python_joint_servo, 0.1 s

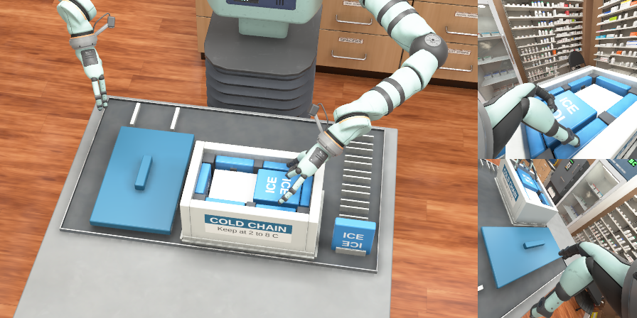R joints 62 103 -54 117 114 -56 23, 453 -348 202, 0 0 -100, 90 43 0, 81, tips 13 -16 101, 17 93 103, 3 95 103. L joints 69 59 -63 87 103 -38 48, 605 130 144, -5 -62 -78, -98 17 -6, 61, tips 12 2 106, 16 -29 61, 3 -114 98. Torso joints 278. Base. Camera 1768 199 1579, -64 -10 -76, -15 99 0
right.servo_j([1.078, 1.796, -0.944, 2.036, 1.984, -0.976, 0.399])
right.gripper.move(0.081)
right.move_thumb(0.013, -0.016, 0.101)
right.move_index(0.017, 0.093, 0.103)
right.move_middle(0.003, 0.095, 0.103)
left.servo_j([1.207, 1.030, -1.091, 1.515, 1.792, -0.669, 0.842])
left.gripper.move(0.061)
left.move_thumb(0.012, 0.002, 0.106)
left.move_index(0.016, -0.029, 0.061)
left.move_middle(0.003, -0.114, 0.098)
torso.move(0.278)
base.move(0.000, 0.000, 0.000)

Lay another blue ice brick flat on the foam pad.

right.move_index(0.017, 0.094, 0.101)
right.move_middle(0.004, 0.095, 0.103)
left.servo_j([1.206, 1.029, -1.091, 1.515, 1.791, -0.667, 0.841])
left.gripper.move(0.065)
left.move_thumb(0.010, 0.008, 0.104)
left.move_middle(0.003, -0.114, 0.097)
